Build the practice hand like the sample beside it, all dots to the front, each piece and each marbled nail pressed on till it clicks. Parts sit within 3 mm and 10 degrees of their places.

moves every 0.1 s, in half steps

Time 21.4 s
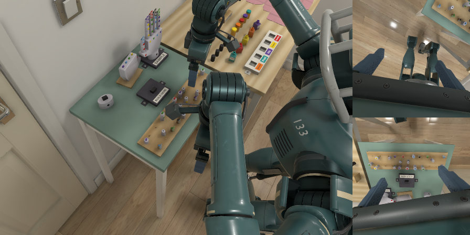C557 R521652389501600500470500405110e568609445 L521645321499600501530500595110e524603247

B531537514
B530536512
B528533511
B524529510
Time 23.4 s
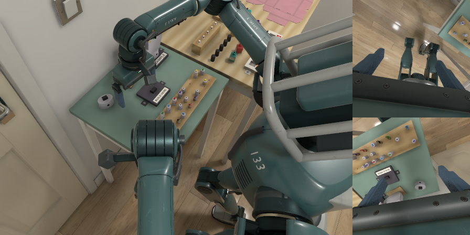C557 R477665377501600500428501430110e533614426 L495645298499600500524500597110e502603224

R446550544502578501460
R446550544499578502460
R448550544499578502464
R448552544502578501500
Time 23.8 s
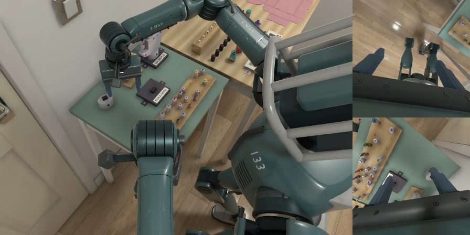C557 R466675386501600499402501480075e529618425 L495645298499600500524500597110e502603224

R448550541502578501500e478518482
R448552544502580501500
R449552542501580503500
R449554542501578503500
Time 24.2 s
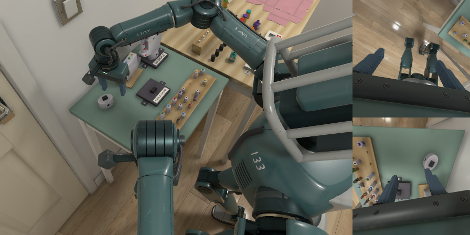C557 R455686395500600500407500536057e524623421 L495645298499600501524500597110e502603224

R450554540500576500500
R453556540500566500500
R457558537502554501500
R468552525502534501500
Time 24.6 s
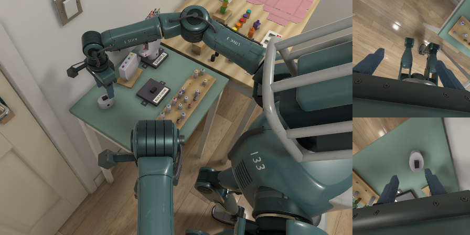C557 R445697403501600500434501576057e518632415 L495645298499600500524500597110e502603224

R482542515501518503500
R492524505
hold
R500500500500500500500
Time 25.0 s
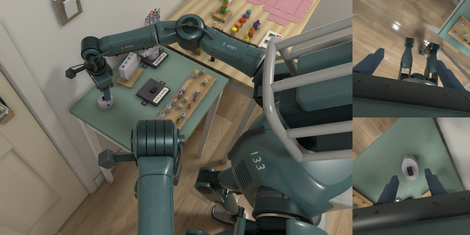C557 R442703405500600500441500581057e516636413 L495645298499600500524500597110e502603224

hold
hold
R499524497
R500548496
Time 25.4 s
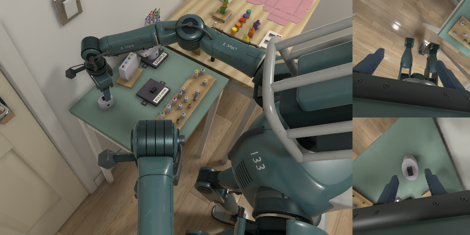C557 R442705405500600500441500581057e516637413 L495645298499600501524500597110e502603225

R502560497
R501554498
R501538498
R500522500
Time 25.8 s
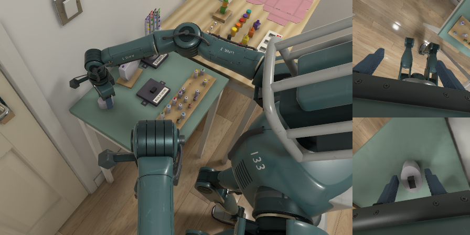C557 R443716404500600500441500581057e515643412 L495645298499600500524500597110e502603224

hold
hold
hold
R500500500500500500460
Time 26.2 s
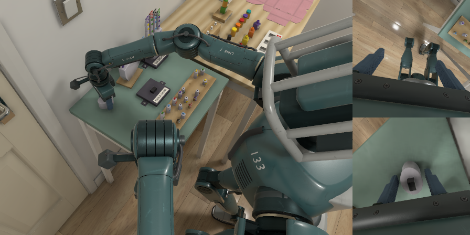C557 R443717404500600500441500581057e515644411 L495645298499600501524500597110e502603224

R500500500500500500460
R500500500500500500460
R500500500500500500460
R500500500500500500490
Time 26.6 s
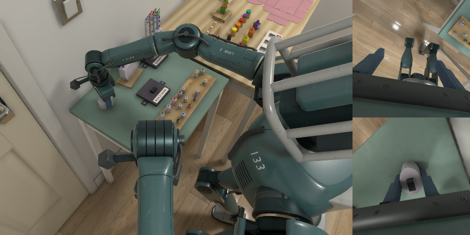C557 R443717405500600500441500581039e515644411 L495645298499600501524500597110e502603224

R500500500500500500490
R500492500500500500490
R500478500
R513460505500496500500
R537448515500492500500e533450550
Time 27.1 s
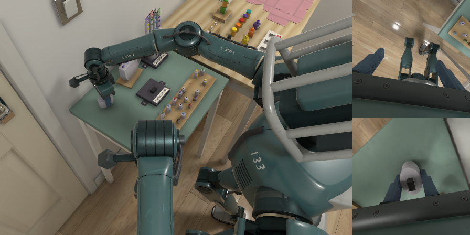C557 R443713405500600500440500580039e516641413 L495645298499600501524500597110e502603224

R565444525500486500500e553436571
R585452532500480500500
R598462535499476497500
R601468537499472497500
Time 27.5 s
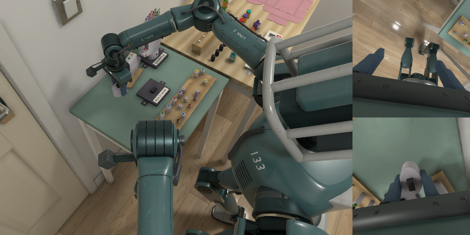C557 R460703411499600500430499572039e530629429 L495645298499600501524500597110e502603224

R604474537499470497500
R605480539501474498500
R595492536501478498500
R579508528498484499500
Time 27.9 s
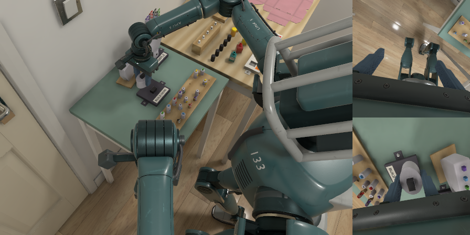C557 R480699418499600500418499558039e549627443 L495645298499600501524500597110e502603224

R556524519499490497500
R529536510
R507534504500498500500
hold
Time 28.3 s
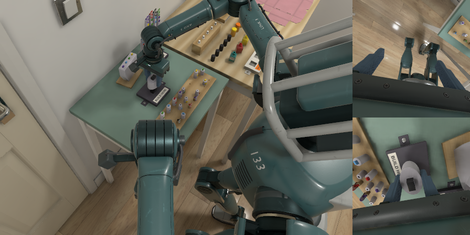C557 R488705421500600500416500554039e555630446 L495645298499600501524500597110e502603224

R500504500
hold
hold
R500508496
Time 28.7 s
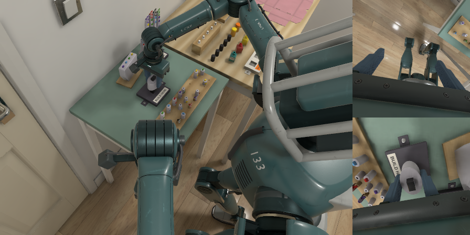C557 R488705421500600500415500553039e555630446 L495645298499600501524500597110e502603224

R501514491
R500520493
R499518497
R500516500e497496498
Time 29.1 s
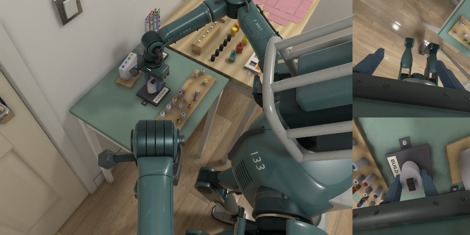C557 R488709420500600500416500553039e554631446 L495645298499600500524500597110e502603224

R500512500e495496497
R500510500
R502512501
R502514501
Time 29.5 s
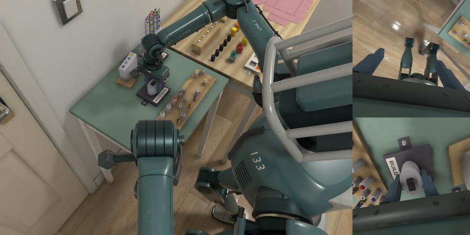C557 R488711420500600500416500554039e553631446 L495645298499600500524500597110e502603224

R501514498
R501516498
R501520498
R502528501
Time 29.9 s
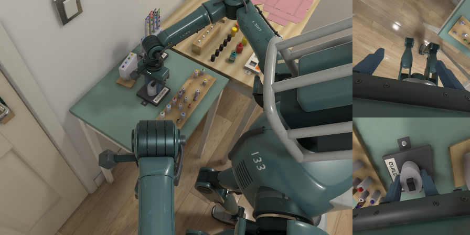C557 R488713420499600500416500554039e553632446 L495645298499600501524500597110e502603225

R502532501
R502534501
R503530499
R503522499
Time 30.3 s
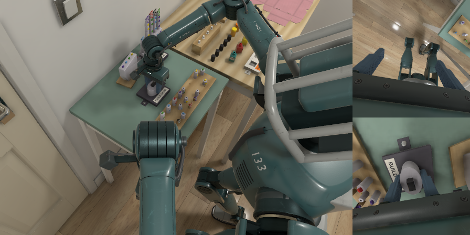C557 R488713420500600500416500554039e552632445 L495645298499600501524500597110e502603225

R503512499
R503502499
R503494499
R503492499
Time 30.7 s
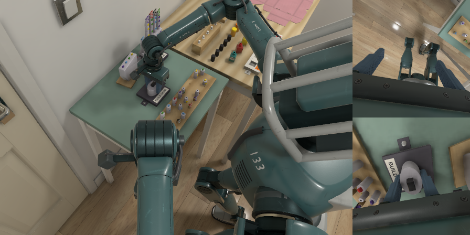C557 R488713420500600500416500554039e553632446 L495645298499600500524500597110e502603224

hold
hold
R501492498501500498517
hold
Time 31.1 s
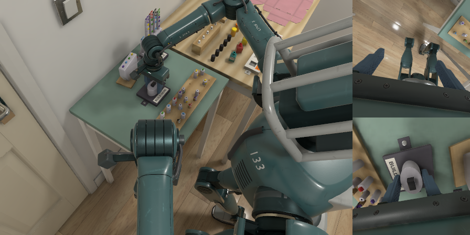C557 R488712420500600500416500554049e553632446 L495645298499600501524500597110e502603224

R500496500
hold
R500492500
R500476500
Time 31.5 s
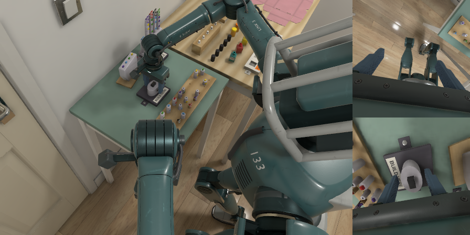C557 R488711420500600500416500554056e553631446 L495645298499600500524500597110e502603225

R495454504
R489434510500498500500
R471424525500494500500
R449428542500490500500
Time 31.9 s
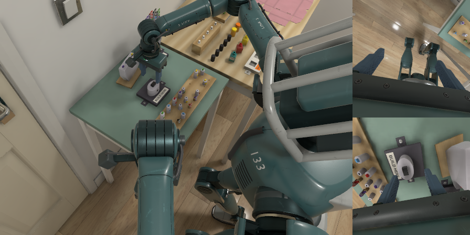C557 R484697423500600500414500551056e554628445 L495645298499600501524500597110e502603225

R429438556500486500500e459478475
R421450562500482500500
R423462563501482498486
R426478561501486498500
